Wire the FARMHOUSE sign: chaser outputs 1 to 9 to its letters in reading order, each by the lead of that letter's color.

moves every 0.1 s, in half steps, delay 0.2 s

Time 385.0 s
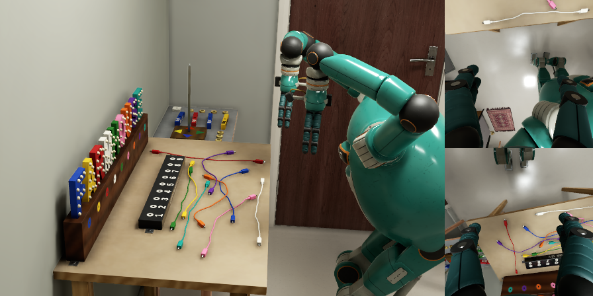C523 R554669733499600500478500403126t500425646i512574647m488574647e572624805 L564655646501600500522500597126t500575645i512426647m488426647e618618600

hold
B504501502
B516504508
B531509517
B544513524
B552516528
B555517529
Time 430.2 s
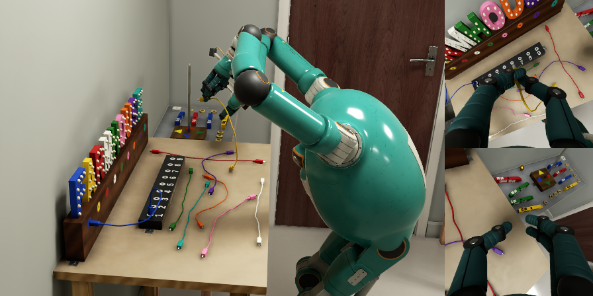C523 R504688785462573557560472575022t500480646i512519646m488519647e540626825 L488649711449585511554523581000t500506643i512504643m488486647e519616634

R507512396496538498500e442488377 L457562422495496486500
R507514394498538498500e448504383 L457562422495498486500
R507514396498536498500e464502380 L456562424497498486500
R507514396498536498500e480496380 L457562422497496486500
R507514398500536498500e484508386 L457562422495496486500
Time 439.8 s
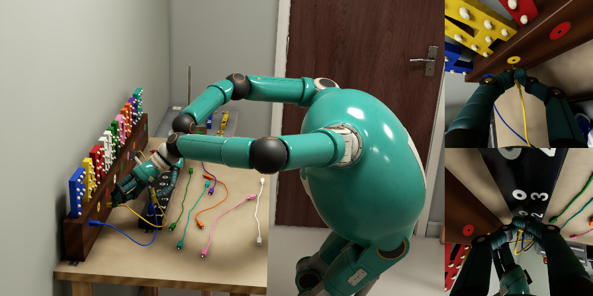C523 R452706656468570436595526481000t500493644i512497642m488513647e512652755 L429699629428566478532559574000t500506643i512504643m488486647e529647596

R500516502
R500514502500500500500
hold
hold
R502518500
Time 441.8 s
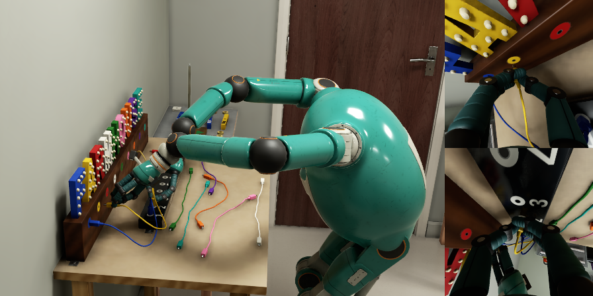C523 R452709656468569436595526481000t500493644i512497642m488513646e511654755 L429699629428566478532559574000t500506643i512504643m488486647e529647596

Rt500498500i500502500m500502500
R502500500t500497499i500503499m500503499
R504500500t500492500i500513501m500507499
Rt500492501i500516503
Rt500493501i500515503m500503500
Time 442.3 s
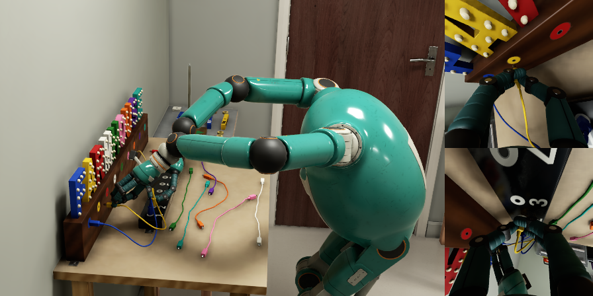C523 R452709656467569436595526480003t500489644i512500642m488517647e511654756 L429699629428566478532559574000t500506643i512504643m488486647e529647596

Ri500509503m500499501
Ri500505501m500498500
R502500502t500499500i500503501m500498500
R503492506i500503501 L492502501
R507482515e501472516 L486504503500502498500
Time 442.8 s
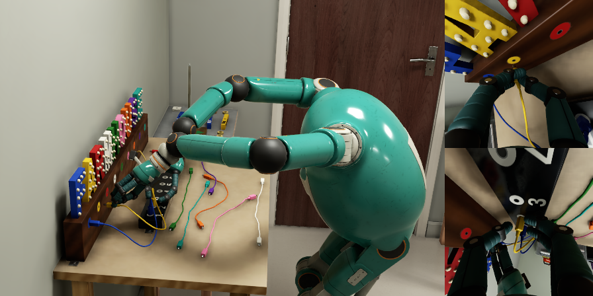C523 R452709656468569436595526480021t500481645i512517646m488520647e511654756 L429699629428566478532559574000t500506643i512504643m488486647e529647596

R514462527 L486506501
R521448536 L490506499
R533442539 L492506497
R545446536 L494506497
R560458523e521430536 L494504497
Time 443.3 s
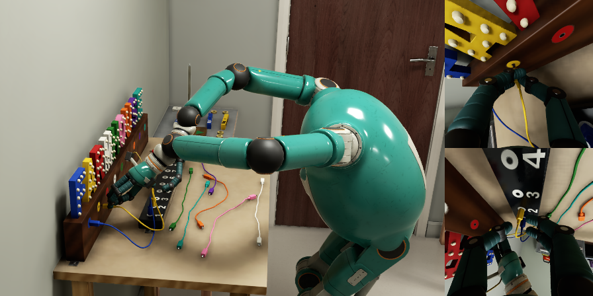C523 R456700663467569436594526480022t500480645i512519647m488519647e512645762 L426700629428567479533559574000t500506643i512504643m488486647e527647597

R574472508e527428516 L490500499
R584482499e534424501 L486498501
R587488495e541420488 L484498503
R581492495e540432483
R571494494e527458492
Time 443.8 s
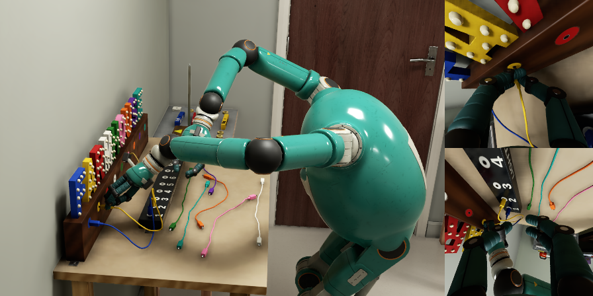C523 R475691666467569435594527481022t500480645i512519647m488519647e518626770 L424700629429567479533559574000t500506643i512504643m488486647e526648598

R548500498e510486503
R528498498e501498506
R512500499e500500504
Re498502502
hold
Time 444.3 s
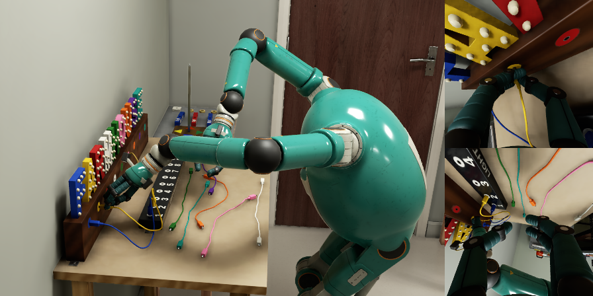C523 R489689666467569435594527481022t500480645i512519647m488519647e524616769 L424700629429567479533559574000t500506643i512504643m488486647e525648599

hold
hold
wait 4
L484502503
L478504502
R496502500 L478506502
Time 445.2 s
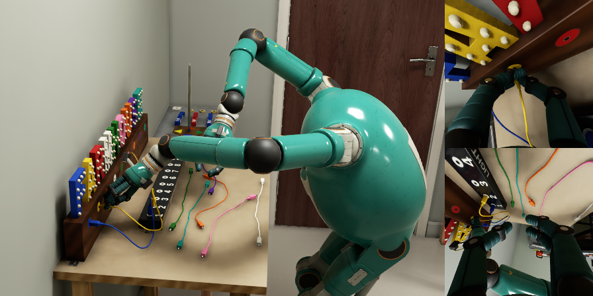C523 R489689666468569435595526481022t500480645i512519647m488519647e524616769 L424700629429567479533559574000t500506643i512504643m488486647e525648599

L480504502
L480502502
L480500502
L482500502500502502500
L486502503
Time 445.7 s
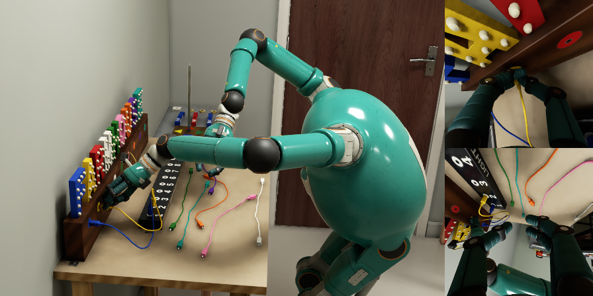C523 R490689666468569435595526481022t500480645i512519647m488519647e524616769 L423701629429567478533559574000t500506643i512504643m488487647e524648600

L496500502
L506500501
L506500501
hold
hold
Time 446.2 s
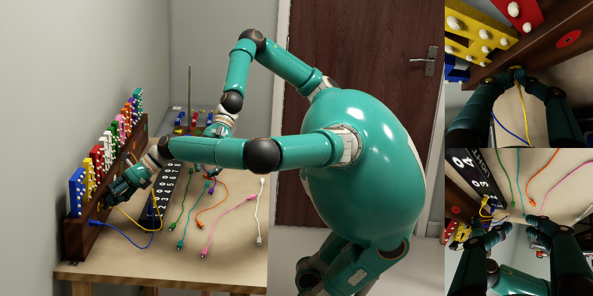C523 R489690666468569436595526481022t500480645i512519647m488519647e524616769 L423701629428566479533559573000t500506643i512504643m488486647e525648599

L500500502t500487493i500508495m500515494
Lt500499500i500501500m500501500
L500500500t500501500i500499500m500499500
Lt500502500i500498500m500498500
L498498498t500503499i500497499m500497499
Lt500508500i500487501m500493499
L500496498t500508501i500483502m500493499
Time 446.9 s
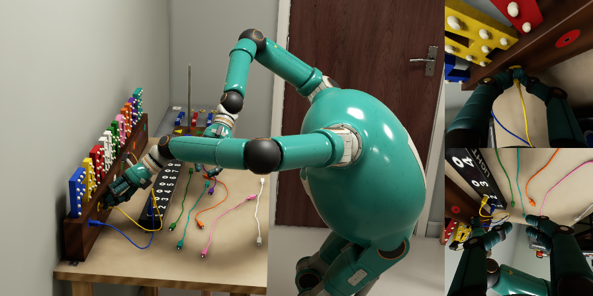C523 R489690666468569435595526481022t500480645i512519647m488519647e524616769 L423701629428566479533559573000t500509644i512501644m488484648e525648599

Lt500507502i500484503m500498500
Lt500505501i500490502m500502500
Lt500503501i500495501
R500500502500500498500 Li500497501
R501500510503502492500 L502490500
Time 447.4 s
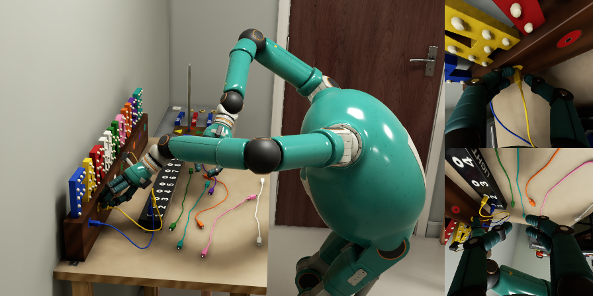C523 R489690666468569435595526481022t500480645i512519647m488519647e524616769 L423700629428566479533559573020t500518645i512484646m488479647e525648599

R502502524507502487500 L508476503t500501500i500498501
R504502547512504477500 L514452505
R508504567515504469500 L519436508
R511506585515504465500e488530569 L525426508
R512508597517504465500e496524570 L532426505e525468490
